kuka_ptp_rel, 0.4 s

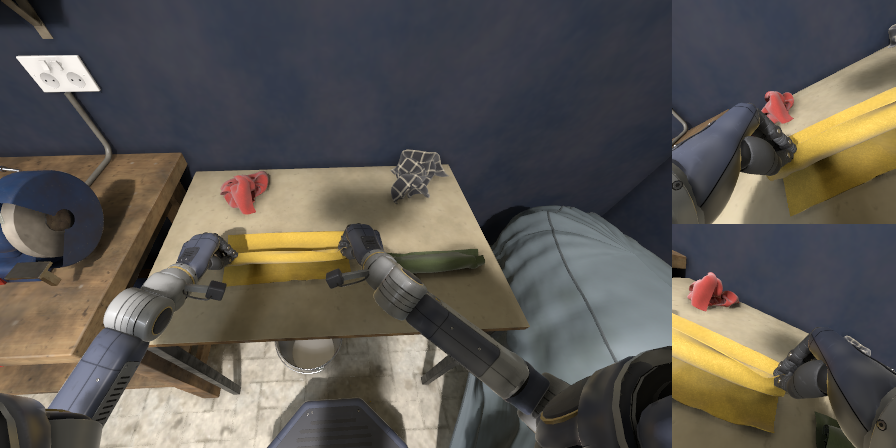R joints 65 28 -106 113 -14 -51 63, 486 -43 862, 40 31 -86, 91 0 42, 0, tips 13 40 125, 20 49 125, 4 48 126, -13 47 121, -28 49 109. L joints 107 39 -113 119 24 -36 27, 472 226 870, 42 -23 -88, -90 -2 -43, 0, tips 15 -43 124, 23 -47 125, 4 -48 126, -13 -47 122, -28 -49 109. Torso joints 546. Base. Head -3 50. Camera 109 -4 1403, 64 -3 -77, -5 -100 0

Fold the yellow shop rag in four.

R: PTP_REL {A1 9.92, A2 -1.22, A3 -14.15, A4 -0.71, A5 -14.63, A6 3.54, A7 8.13}
L: PTP_REL {A1 -0.32, A2 11.12, A3 -13.16, A4 -0.47, A5 -33.48, A6 11.07, A7 37.06}
